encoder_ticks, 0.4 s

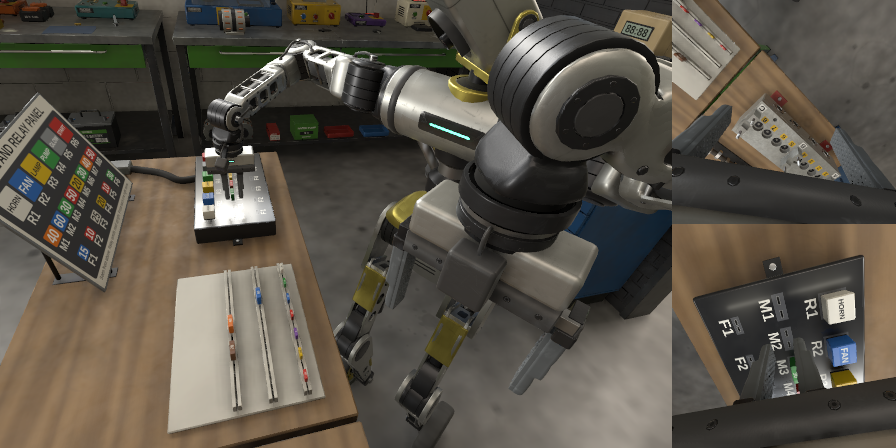R joints 102 114 -119 122 -104 78 -45, 229 -467 75, 0 0 -100, 83 -55 0, 22. L joints 121 37 -99 85 -66 102 -132, 464 192 368, 0 0 -100, 0 100 0, 110. Torso joints 429. Base. Camera 695 229 634, -62 -48 -62, -65 75 8
3206,3342,698,3438,867,2933,1533,22,3430,2474,918,3014,1297,3211,546,110,429,0,0,2048

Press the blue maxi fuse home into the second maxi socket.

3208,3081,643,3510,866,2884,1858,22,3429,2475,918,3016,1296,3210,547,110,430,0,0,2048
